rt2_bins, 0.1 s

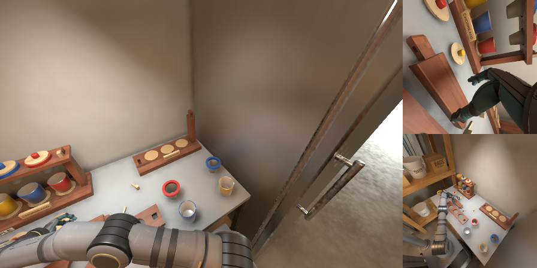R 470 397 64, 0 -43 -90, 100 0 0, 75, tips 13 -5 104, 20 82 106, 5 84 105. Base. Camera 12 114 712, 66 -43 -62, -54 -84 0

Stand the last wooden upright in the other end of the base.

0 128 128 128 128 128 128 17 128 128 128 128 128 128 128 128 128 128 128 128
